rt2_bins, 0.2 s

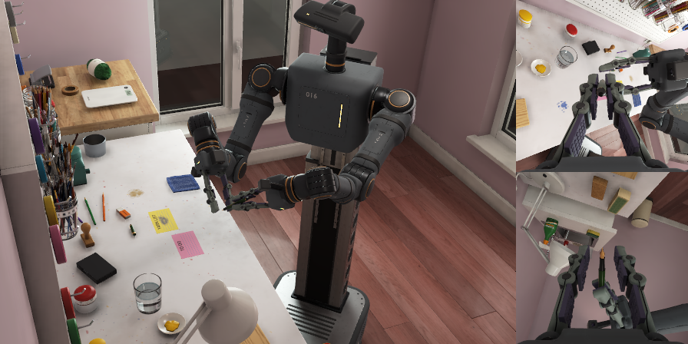R 607 -116 365, 58 55 -60, -78 58 -24, 34. L 638 -51 413, 4 -87 -49, -65 -40 64, 9. Camera 1808 466 1346, -78 -31 -55, -39 92 3

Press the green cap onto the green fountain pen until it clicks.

0 125 123 129 128 128 128 174 128 128 128 128 128 128 255
